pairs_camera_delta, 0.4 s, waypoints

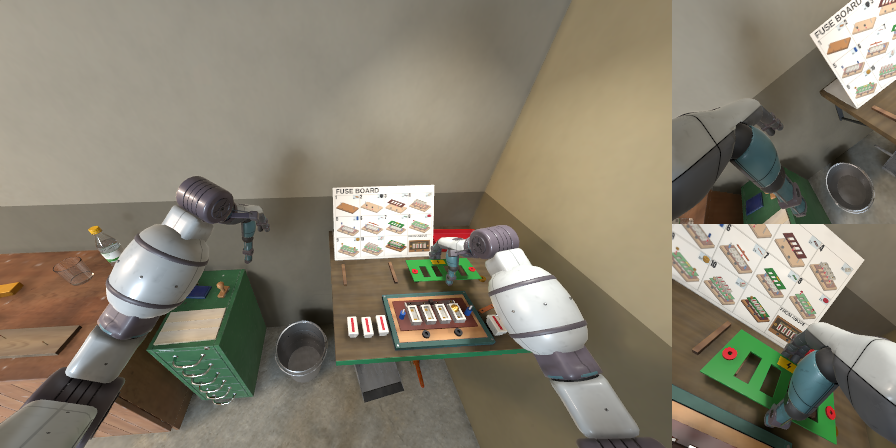R 386 158 815, 0 81 59, -6 -59 80, 95, tips 21 0 154, 33 115 155, 9 115 154. L -251 55 710, 0 79 61, -8 61 -79, 119, tips 21 13 152, 30 -130 154, 6 -130 154. Base. Camera 684, 0 -80 -61

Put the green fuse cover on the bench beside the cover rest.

R: position x=+11 y=+14 z=+39 rotation rx=+0.6 ry=+0.1 rz=-0.1 grip=-15 thumb thumb_x=+1 thumb_y=+16 thumb_z=+1 index index_x=-1 index_y=-8 index_z=+1 middle middle_x=+0 middle_y=-9 middle_z=+0 | L: position x=+0 y=+0 z=+0 rotation rx=+0.0 ry=+0.1 rz=-0.1 | base forward=+0 left=+0 turn_left=+0.0
